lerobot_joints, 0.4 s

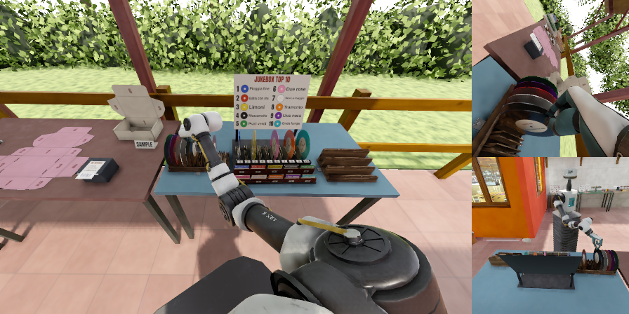R joints 46 -1 77 19 -73 -55, 696 -177 195, 42 -16 -89, 62 77 16, 0, tips 15 42 124, 17 53 125, 6 44 64, -9 41 57, -21 40 52. Torso joints 355. Base. Head -32 43. Camera 79 -46 680, 60 -38 -70, -52 -85 2
{"j1.pos": 45.8, "j2.pos": -0.9, "j3.pos": 77.1, "j4.pos": 19.4, "j5.pos": -72.9, "j6.pos": -55.1, "grip.pos": 0, "thumb_x.pos": 14.6, "thumb_y.pos": 42.5, "thumb_z.pos": 123.7, "index_x.pos": 16.7, "index_y.pos": 52.9, "index_z.pos": 125.0, "middle_x.pos": 6.5, "middle_y.pos": 43.6, "middle_z.pos": 63.9, "ring_x.pos": -9.4, "ring_y.pos": 40.6, "ring_z.pos": 57.2, "little_x.pos": -21.3, "little_y.pos": 40.4, "little_z.pos": 52.0, "t1.pos": 355.4, "forward.pos": 0.0, "left.pos": 0.0, "turn_left.pos": 0.0, "pan.pos": -31.5, "tilt.pos": 43.0}

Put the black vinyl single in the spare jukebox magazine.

{"j1.pos": 53.0, "j2.pos": -0.3, "j3.pos": 80.9, "j4.pos": 19.2, "j5.pos": -83.4, "j6.pos": -51.4, "grip.pos": 0, "thumb_x.pos": 18.7, "thumb_y.pos": 68.7, "thumb_z.pos": 110.8, "index_x.pos": 22.3, "index_y.pos": 27.5, "index_z.pos": 111.0, "middle_x.pos": 6.5, "middle_y.pos": 44.5, "middle_z.pos": 63.3, "ring_x.pos": -10.2, "ring_y.pos": 42.3, "ring_z.pos": 56.0, "little_x.pos": -21.4, "little_y.pos": 41.6, "little_z.pos": 50.8, "t1.pos": 355.5, "forward.pos": 0.1, "left.pos": 0.1, "turn_left.pos": 0.0, "pan.pos": -31.5, "tilt.pos": 43.0}
